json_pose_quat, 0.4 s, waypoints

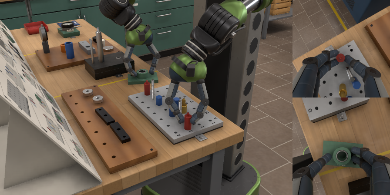R 306 -58 33, 17 26 -95, 84 -54 1, 44, tips 0 -31 146, 12 30 147, -12 30 147. L 460 241 47, 33 26 -91, 59 -81 -2, 11, tips 0 15 146, 12 -15 147, -12 -12 147. Base. Camera 1001 628 468, -63 -61 -48, -68 73 -3
{"right": {"position": [0.306, -0.058, 0.033], "rotation": [0.073, -0.866, -0.474, -0.138], "gripper": 0.044, "thumb": [0.000, -0.031, 0.146], "index": [0.012, 0.030, 0.147], "middle": [-0.012, 0.030, 0.147]}, "left": {"position": [0.460, 0.241, 0.047], "rotation": [0.077, -0.929, -0.300, -0.201], "gripper": 0.011, "thumb": [0.000, 0.015, 0.146], "index": [0.012, -0.015, 0.147], "middle": [-0.012, -0.012, 0.147]}, "base": [0.000, 0.000, 0.000]}

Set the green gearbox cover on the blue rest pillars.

{"right": {"gripper": 0.019, "thumb": [0.000, -0.022, 0.146], "index": [0.012, 0.023, 0.147], "middle": [-0.012, 0.021, 0.147]}, "left": {"position": [0.460, 0.241, 0.046], "gripper": 0.024, "thumb": [0.000, 0.023, 0.146], "index": [0.012, -0.023, 0.147], "middle": [-0.012, -0.022, 0.147]}}
